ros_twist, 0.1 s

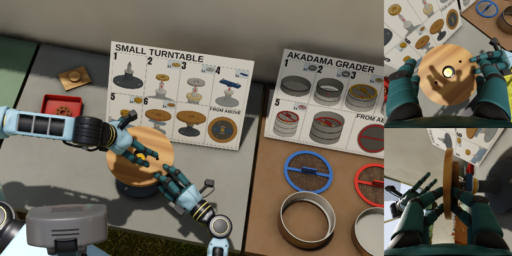R 478 31 134, 22 97 11, 2 11 -99, 5, tips 19 -11 131, 19 10 130, -19 10 130, -19 -10 130. L 486 120 221, 57 -27 -77, -43 -90 0, 112, tips 19 66 131, 19 -66 131, -19 -66 131, -19 66 131. Base. Camera -275 -353 1717, 50 21 -84, 49 -87 8

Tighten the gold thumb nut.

right_twist: {linear: {x: 0.000, y: 0.000, z: -0.004}, angular: {x: 0.00, y: 0.00, z: 0.00}}
right_gripper: {position: 0.000}
right_thumb: {thumb_x: 0.000, thumb_y: 0.000, thumb_z: 0.000}
right_index: {index_x: 0.000, index_y: 0.000, index_z: 0.000}
right_middle: {middle_x: 0.000, middle_y: 0.000, middle_z: 0.000}
right_ring: {ring_x: 0.000, ring_y: 0.000, ring_z: 0.000}
left_twist: {linear: {x: 0.000, y: 0.000, z: 0.000}, angular: {x: 0.00, y: 0.00, z: 0.00}}
left_gripper: {position: 0.112}
left_thumb: {thumb_x: 0.000, thumb_y: 0.000, thumb_z: 0.000}
left_index: {index_x: 0.000, index_y: 0.000, index_z: 0.000}
left_middle: {middle_x: 0.000, middle_y: 0.000, middle_z: 0.000}
left_ring: {ring_x: 0.000, ring_y: 0.000, ring_z: 0.000}
cmd_vel: {linear: {x: 0.000, y: 0.000}, angular: {z: 0.00}}
